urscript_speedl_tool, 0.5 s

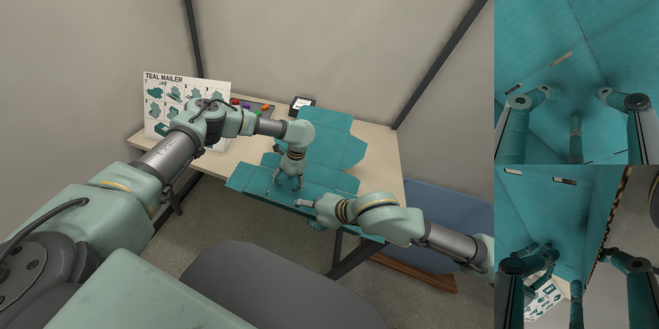R 192 529 306, -28 81 51, -75 15 -65, 55, tips 0 -36 147, 31 17 146, -31 18 147. L 159 576 448, 1 100 1, 41 -1 91, 47, tips 0 33 147, 27 -16 146, -26 -16 147. Base. Camera 594, 0 73 69, 100 0 0

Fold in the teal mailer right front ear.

speedl(in_tool([0.103, -0.055, -0.044, -0.17, 0.51, 0.33]), a=5) # right
rq_move(156) # right
set_thumb([0.000, 0.000, 0.000]) # right
set_index([0.000, 0.000, 0.000]) # right
set_middle([0.000, 0.000, 0.000]) # right
speedl(in_tool([-0.001, 0.000, 0.000, 0.00, 0.00, 0.00]), a=5) # left
rq_move(131) # left
set_thumb([0.000, -0.006, -0.002]) # left
set_index([0.001, 0.003, 0.003]) # left
set_middle([0.000, 0.002, 0.000]) # left
set_base([0.000, 0.000, 0.000])
